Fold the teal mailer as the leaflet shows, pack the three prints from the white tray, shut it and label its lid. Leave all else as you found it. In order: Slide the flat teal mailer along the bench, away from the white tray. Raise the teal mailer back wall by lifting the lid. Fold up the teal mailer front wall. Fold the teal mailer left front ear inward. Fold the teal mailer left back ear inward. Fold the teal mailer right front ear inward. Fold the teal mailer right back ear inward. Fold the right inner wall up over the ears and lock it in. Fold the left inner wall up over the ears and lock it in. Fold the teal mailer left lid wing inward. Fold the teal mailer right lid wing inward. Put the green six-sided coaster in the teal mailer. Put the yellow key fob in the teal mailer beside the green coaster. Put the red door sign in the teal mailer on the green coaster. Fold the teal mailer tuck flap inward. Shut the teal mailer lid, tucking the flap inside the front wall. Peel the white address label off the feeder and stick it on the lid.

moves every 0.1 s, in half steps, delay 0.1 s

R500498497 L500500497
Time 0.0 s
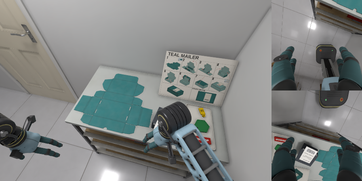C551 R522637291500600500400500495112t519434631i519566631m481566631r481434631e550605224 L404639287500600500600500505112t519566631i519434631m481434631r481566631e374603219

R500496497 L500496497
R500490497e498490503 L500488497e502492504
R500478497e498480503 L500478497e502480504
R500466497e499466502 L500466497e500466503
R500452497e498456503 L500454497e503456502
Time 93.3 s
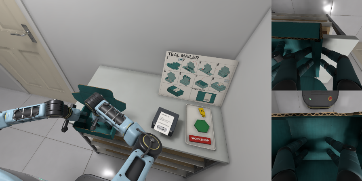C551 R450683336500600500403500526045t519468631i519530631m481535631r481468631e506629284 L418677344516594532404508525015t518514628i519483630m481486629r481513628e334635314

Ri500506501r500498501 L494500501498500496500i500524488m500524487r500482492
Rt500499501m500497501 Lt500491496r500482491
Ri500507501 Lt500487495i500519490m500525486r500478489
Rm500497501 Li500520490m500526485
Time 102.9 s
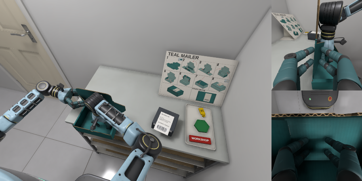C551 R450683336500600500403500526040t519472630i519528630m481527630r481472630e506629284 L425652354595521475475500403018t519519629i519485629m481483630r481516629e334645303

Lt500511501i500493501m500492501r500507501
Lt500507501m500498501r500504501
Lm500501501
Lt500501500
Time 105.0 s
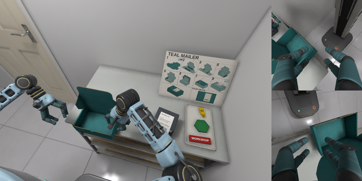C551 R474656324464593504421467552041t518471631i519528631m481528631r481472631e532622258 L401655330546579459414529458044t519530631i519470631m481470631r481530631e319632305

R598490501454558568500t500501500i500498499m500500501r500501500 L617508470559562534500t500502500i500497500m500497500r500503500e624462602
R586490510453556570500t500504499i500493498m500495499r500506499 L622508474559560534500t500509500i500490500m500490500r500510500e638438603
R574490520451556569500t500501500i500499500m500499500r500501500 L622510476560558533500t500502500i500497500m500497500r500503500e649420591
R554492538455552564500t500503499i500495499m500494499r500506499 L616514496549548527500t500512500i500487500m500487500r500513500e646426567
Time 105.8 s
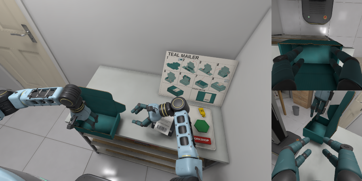C551 R497652332412546508495474597031t518475631i519523630m481523631r481477631e532625252 L436660328500600498403500524072t519544631i519456631m481456631r481544631e360617330

R487498608466540547500t500500501i500502501m500501501r500498501 L519584545t500509500i500492500m500492500r500508500
R487498577474530533500t500501500 L502590536t500512500i500486500m500486500r500514500
R490498542i500502501 L494584525t500510500i500488500m500488500r500512500
L494566515
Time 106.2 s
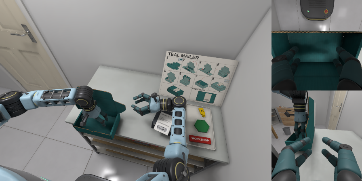C551 R496652350405523522522497598029t518476631i519522631m481521631r481478631e523629266 L441673336499600500403499526099t519559632i519443631m481443631r481556631e366620328

Rm500501500 L495548507
L499534502
L498528499
L498520499
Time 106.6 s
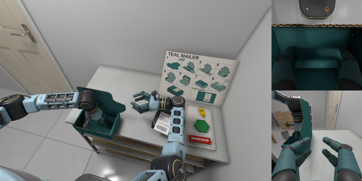C551 R496652352405521524525500597030t518477631i519523631m481523631r481477631e522630267 L441682338500600500403500526112t519566632i519434631m481434631r481566631e365624327

hold
hold
Lt500499500
hold
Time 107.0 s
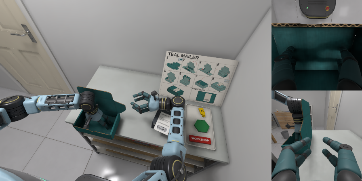C551 R496652352405521524525500597030t518477631i519523631m481523631r481477631e522630267 L441684338500600500403500526112t519567631i519434631m481434631r481566631e365624326

hold
R477498505e499500502 Lt500499500
R456498513502500501500e496502502
R440500519e489508505 Li500500499m500500499r500499500
R438500515 Lt499499500
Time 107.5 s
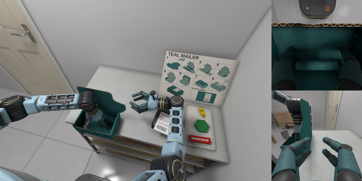C551 R493652353405521524525500597030t518477631i519523631m481523631r481477631e522630267 L441684338500600500403500526112t519567631i519434631m481434631r481566631e365624326

R450500491
R463500462500502500500
R471500440
R470500435 Lt500498501i500501501m500501501
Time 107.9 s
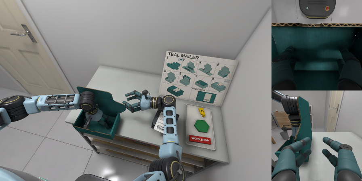C551 R484652353405521525525500597030t518477631i519523631m481523631r481477631e522632264 L441684338500600500403500526112t518566630i519434630m481434630r481566631e366624326

R466498444t500500501
R461498458t500495501i500504500m500504500r500495500
R458498473t500493501r500494500
R456498486t500492500i500505500m500505500r500492500
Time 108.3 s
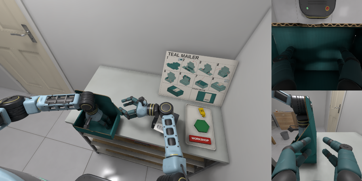C551 R480652344406521526526499597030t518477631i519524631m481524631r481477631e526634253 L441684338500600500403500526112t518566631i519434631m481434631r481567631e365624326

R453500496t500490501m500504500r500495500
R452498503m500502500r500499500 Lr500498501
R451500507t501492501
R453500511t500498500i500499500m500499500e491504516 Lm500501501
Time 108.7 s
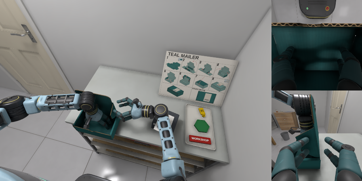C551 R473652342405520525526500597041t518471631i519528631m481528631r481471631e525635252 L441684338500600500403500526112t519566631i519434631m481434631r481566631e365624326

R458500514t500507499i500492499m500492499r500507499 Li500501501
R462500515t500513497i500485496m500485496r500514496 Lt500498501
R467500516t500513497i500483495m500483495r500516495
R471500516t500504500i500495499m500495499r500505499
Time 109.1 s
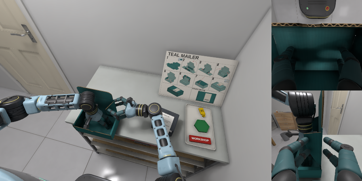C551 R466652344405520525525500597032t519474630i519522630m481522630r481476630e524636254 L441684338500600500403500526112t519566631i519434631m481434631r481566631e365624326

R476500517t500505500i500496500m500496500r500503500
R478498517t500506500i500497501m500496500r500503501 Lr500498501
R484498516t500507499i500494499m500493499r500507499
R487500515t500507499i500492498m500492498r500509498
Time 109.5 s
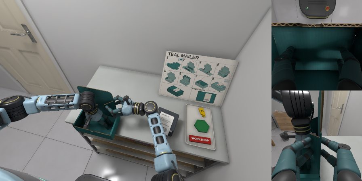C551 R462652347405520525525500597018t519481630i519515629m481515629r481484629e522637257 L441684338500600500403500526112t519566631i519434631m481434631r481566631e365624326

R491500513t500507498i500490496m500491497r500511496
R493500510t500507498i500490496m500490496r500509497 Lt500497501
Rt500507498i500490496m500490496r500510496
Ri500489496m500489496r500512496
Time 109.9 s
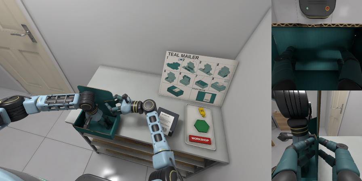C551 R461652349405520525525500597005t519488628i519509628m481509628r481489628e521637259 L441684338500600500403500526112t519566631i519434631m481434631r481566631e365624326

Rt500507497i500488495m500489495r500513495
Rt500508497i500487494m500487494r500514494
Ri500486493r500515493
Rt500509497i500484493m500485493r500516493
Rt500509496r500517492
Rt500507498i500488495m500489495r500513495 Lm500502500
R497500493t500502499i500496498m500496498r500504498
R500500486t500499500i500501500m500501500r500499500
R508500479t500497500i500503500m500503500r500497500 Lt499498502i500502500
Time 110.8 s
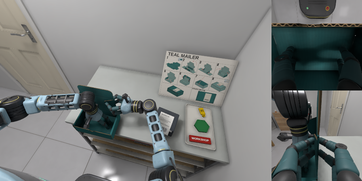C551 R461652349405520525526500597004t519488629i519509628m481509628r481489628e521637259 L441684338500600500403500525112t519566631i519434631m481434631r481566631e365624326

R517498476t500500499i500500499m500500499r500499500
R527498475t500499499i500501499m500500499r500498500 Li500502500
R533500477t500491500i500510500m500509500r500490501 Lt500498501
R524500483t500486502i500516502m500514501r500487502
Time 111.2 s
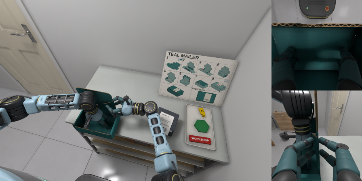C551 R463652346405520525526499597010t519485629i519512629m481514629r481487628e523637255 L441684338500600500403500525112t518566632i519434631m481434631r481566631e366624326

Rt500485502i500518502m500515501r500488502 Lt500497500
Rt500488501i500510501m500510501
Rt500492501i500503501m500503501r500495501 Lm500501501
Lr500497501
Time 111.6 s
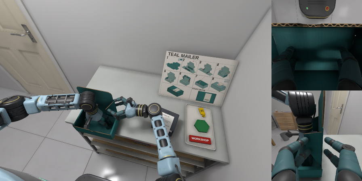C551 R467652343405520525526499597043t519469631i519529630m481528630r481475630e524636253 L441684338500600500403500525112t518566631i519434631m481434631r481566631e366624326

Rt500499501
Rt500501500 Li500502501
Rt500503500 Lm500502501
Rt500503500
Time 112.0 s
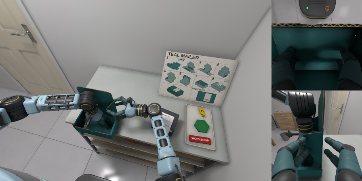C551 R467652343405520525525500597046t519466631i519528631m481528631r481473631e524636253 L441684338500600500403500525112t518566631i519434630m481434631r481566631e366624326

Rt500504500 Lt500498501i500502502r500498501
Rt500504499
R515498496t500503499i500496499m500496499r500504499
R551494487t500502500i500501500m500501500r500499500
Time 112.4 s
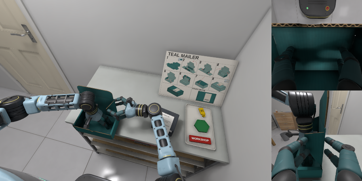C551 R467652343405520525525500597042t519470631i519528631m481528631r481473631e524636253 L441684338500600500403500526112t519566631i519434631m481434631r481566631e365624326

R587488478502496497500i500501500m500501500 Lm500502501
R610482470507488493500e527466492
R618476466518476486500t500498500i500504500m500504500r500496500e525460513 L499508504
R620472465527458475500e518452540 L503508520i500502500
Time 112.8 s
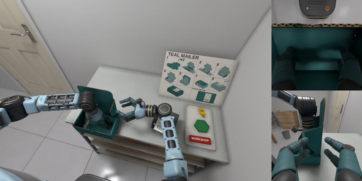C551 R480650340405522522522497597041t519471631i519528631m481528631r481472631e527634251 L441683338500600500403500526112t519566631i519434632m481434631r481566631e365624326

R619468464536444467500t500495500i500506500m500505500r500494500 L507508535
R615466466542434461500i500504500 L511508550
R609466467544432458500t500495500i500506500m500506500r500494500 L511508557
R602466467547430458500e507418566 L511506557
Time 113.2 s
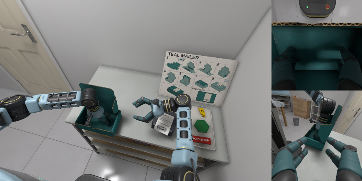C551 R500646334407537500491475596050t519466631i519533631m481533631r481467631e529626259 L443684343500600500403500526112t519566631i519434631m481434631r481566631e368623327

R598466466546430456500t500495500i500506500m500506500r500495500e517392549 L510506559
R596468465546430456500e523376533 L513506558i500503501
R599470465547430455500t500494500i500505500m500505500r500494500e521382515 L511506557
R599474465548428456500t500496500i500504500e517400497 L511506550
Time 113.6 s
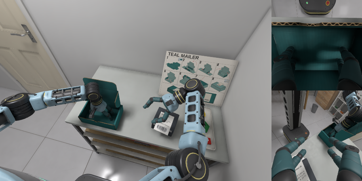C551 R517641328423560480448459575061t519461631i519539631m481539631r481462631e532611267 L445683353500600499403500526112t519566631i519434631m481434631r481566631e373621327

R596478465550428454500t500495500i500505500m500506500r500494500 L506488536t500497501i500505502m500505502r500495502
R590482466548428453500i500504500 L502450518t500492503i500512504m500512504r500488504
R586484465548428453500t500495500i500506500m500506500r500495500 L492412494t500487504i500521505m500521505r500479505
R583482463547428455500 L478382472t500483503i500527504m500527504r500473504e461458524
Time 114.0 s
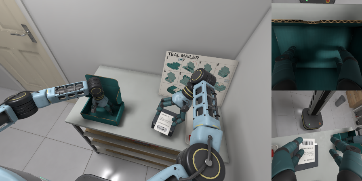C551 R533639323451583474415461536071t519456631i519543631m481544631r481456631e535597265 L447680359500600499403500526104t519561633i519441633m481440634r481559634e377619327

R581482462548428456500t500495500i500506500m500505500r500494500 L458382453501502498500t500491501i500516502m500516502r500484502
R580484463548430456500t500496500m500504500 L427398436500502497500t500509497i500487496m500487496r500513496
R576486466544434458500t500496500i500504500m500505500r500495500 L399420438496502492500t500507498i500491498m500491498r500509498
R568488470539442462500t500497500i500503500 L374434457493500485500t500508497i500486496m500485496r500515496
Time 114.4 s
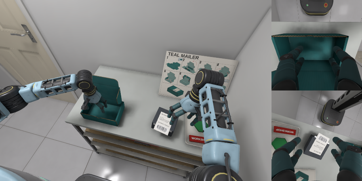C551 R548637317482597486402480490082t519451631i519549631m481549631r481451631e540593252 L440662351501600501404501526087t519555634i519452635m481451635r481548635e367614330

R551490477531454470500m500502500 L357440480490500476500t500497499i500502499m500501499r500499499
R529494486 L347444497489500470500t500500498i500495497m500495497r500505497
R512496494509488491500 L344444505487500466500t500499499i500498498m500498498r500502498
R502498497 L344446509488500465500t500500499m500498498r500502498
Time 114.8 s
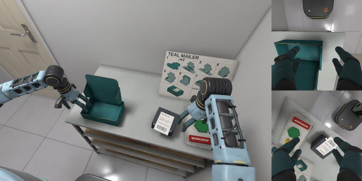C551 R557635314499600500406499465086t519448631i519551631m481551631r481449631e542593240 L417652348515599497405516526093t519556632i519446633m481445633r481554633e341614328

L345446508488500465500t500497500i500504500m500503500r500497500e343464411
L345444508488500465500i500502499m500501499r500499499e356454398
L343444507490500466500t500496500i500503500m500503500r500497500e375444392
L345444508488500465500t500499500i500500499m500500499r500500499e397438393
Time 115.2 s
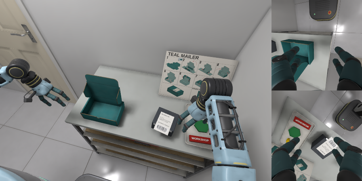C551 R557635314500600500407500464087t519448631i519551631m481551631r481449631e542593239 L393643349535593490410536524090t519554631i519447631m481446632r481554632e314609315

L352446508490500466500t500495500i500508501m500508501r500492501
L369452508492500470500t500499500i500502500m500502500r500498500
L399462507495500477500t500492500i500513501m500512501r500488501
L439476503t500498500i500502500m500502500r500498500
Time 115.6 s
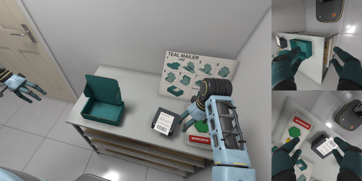C551 R557635314500600500407500464087t519448631i519551631m481551631r481449631e542593239 L370635350552584486419554522083t519550631i519451632m481450632r481550632e299599297

L472488502497500493500t500501499i500497499m500499499r500502499
Lt500504500
hold
L500500497t500501500m500498500
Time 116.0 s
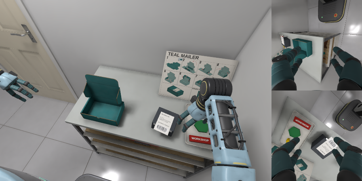C551 R557635314500600500407500464087t519448631i519551631m481551631r481449631e542593239 L365633351556582485421558521083t519550631i519451631m481451631r481549631e297596293

Li500499500m500499500
hold
L498500496
L496502495
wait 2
